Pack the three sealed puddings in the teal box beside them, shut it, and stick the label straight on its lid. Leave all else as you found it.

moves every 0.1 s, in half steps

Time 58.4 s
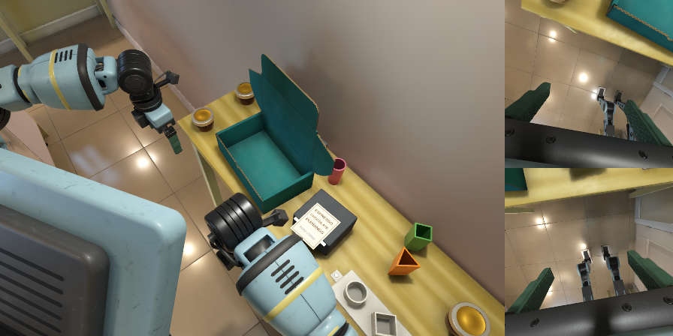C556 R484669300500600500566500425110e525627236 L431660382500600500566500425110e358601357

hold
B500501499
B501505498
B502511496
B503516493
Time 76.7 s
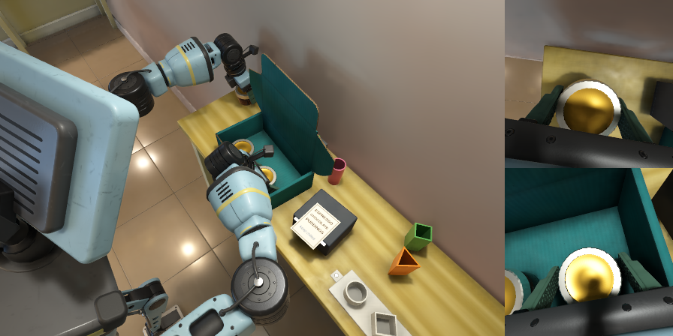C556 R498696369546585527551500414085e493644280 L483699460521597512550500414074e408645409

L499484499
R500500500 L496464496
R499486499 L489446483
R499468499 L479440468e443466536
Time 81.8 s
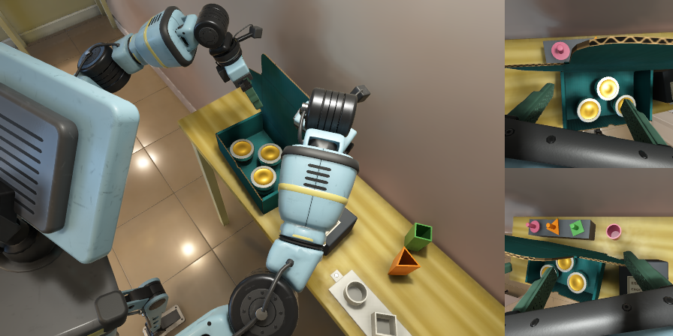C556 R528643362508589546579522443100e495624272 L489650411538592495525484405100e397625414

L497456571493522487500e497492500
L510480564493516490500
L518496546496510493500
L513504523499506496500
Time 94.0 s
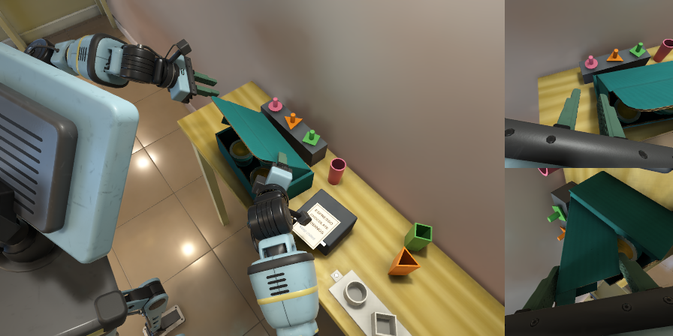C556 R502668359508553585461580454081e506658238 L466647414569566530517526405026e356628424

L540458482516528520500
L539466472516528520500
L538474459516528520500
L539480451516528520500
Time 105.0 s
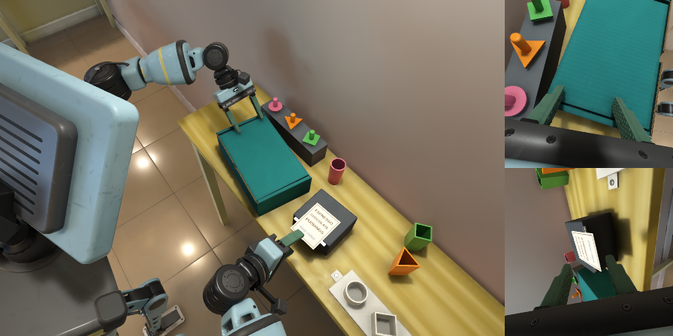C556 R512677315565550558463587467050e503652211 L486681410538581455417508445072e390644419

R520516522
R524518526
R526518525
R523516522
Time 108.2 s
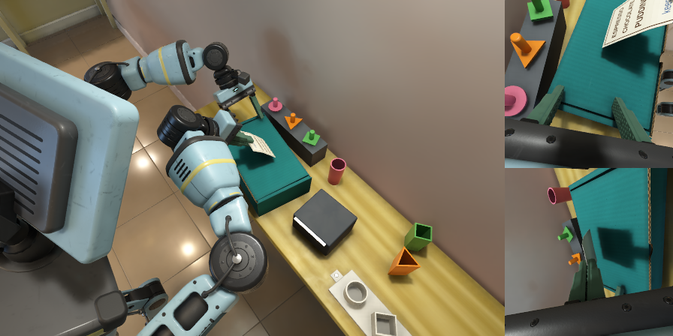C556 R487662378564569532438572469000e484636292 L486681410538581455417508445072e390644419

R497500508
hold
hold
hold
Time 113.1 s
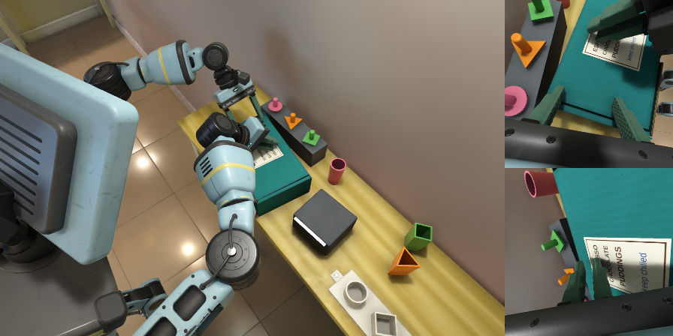C556 R503680388564569533438572469011e481645295 L486681410538581456417509445071e390644419

R504516502 L500506497
R503500500 L501494499
R499480496499500501529 L499474501
R490454474 L490448510
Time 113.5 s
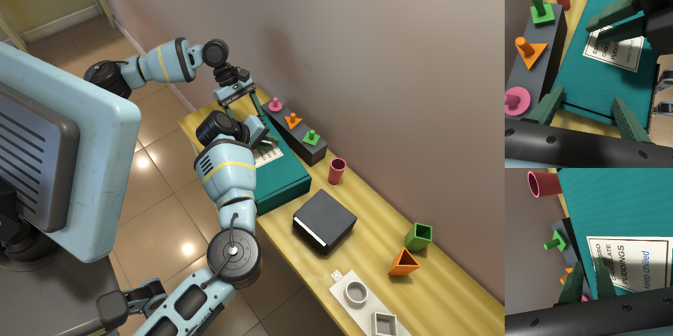C556 R503677387564570532438572469025e481644294 L485678410538581456417509445072e390643419

R479434451 L474434519
R474434440 L463434528e473466506
R473444435500500500500e533476459 L460442534
R480458445e525488468 L468456530
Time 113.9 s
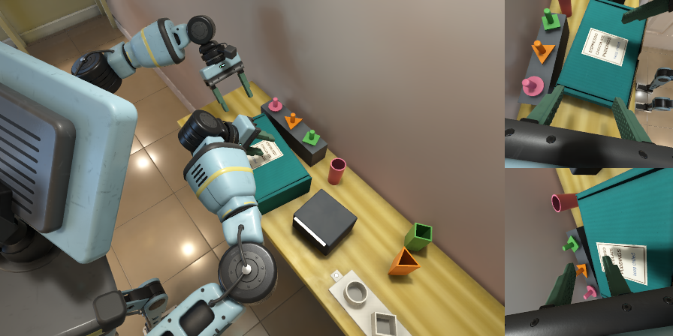C556 R497664374564569533438572469041e488637286 L478664416538581456417509445072e385637420

R486474461 L478474520
R492482480 L491482511
L497496503
hold
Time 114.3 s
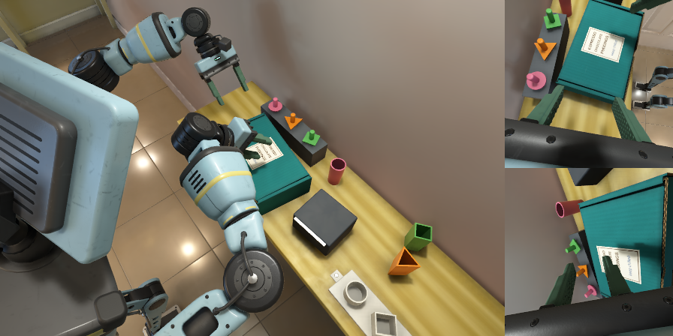C556 R496661371564569533438572469041e491636283 L476661418538581456417509445072e384635421

hold
hold
hold
hold
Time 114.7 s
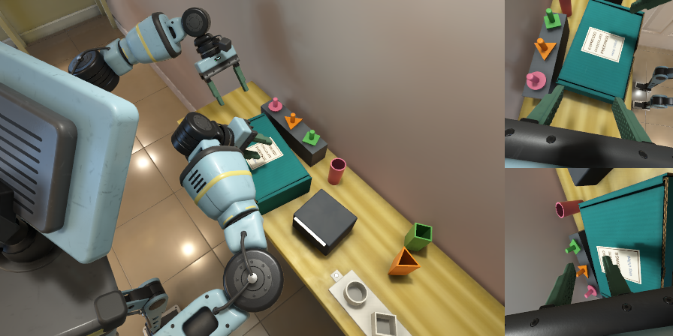C556 R496661371564569532438572469041e491636283 L476661418538581456417509445072e384636421

hold
hold
hold
hold
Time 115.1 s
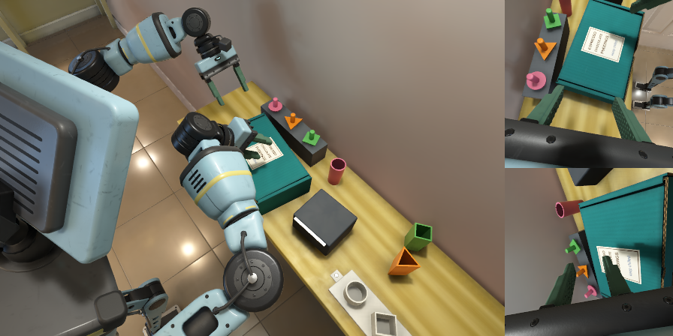C556 R496661371564569532438572469041e491636283 L476661418538581456417509445072e384636421

done
